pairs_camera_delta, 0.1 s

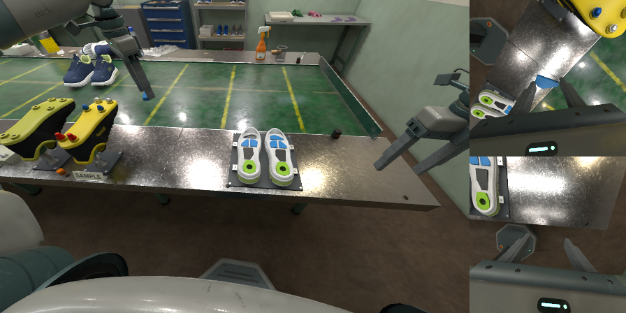R 442 28 419, 0 65 76, 99 10 -9, 88. L -319 -235 563, 4 61 79, -69 -56 47, 63. Base. Head 8 49. Camera 544, 0 -65 -76

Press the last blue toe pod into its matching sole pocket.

R: position x=+0 y=+0 z=+0 rotation rx=+0.0 ry=+0.0 rz=+0.0 | L: position x=+86 y=-1 z=+2 rotation rx=-0.1 ry=-10.0 rz=-12.5 grip=-11 | base forward=+0 left=+0 turn_left=+0.0 | head pan=-0.1 tilt=-0.1
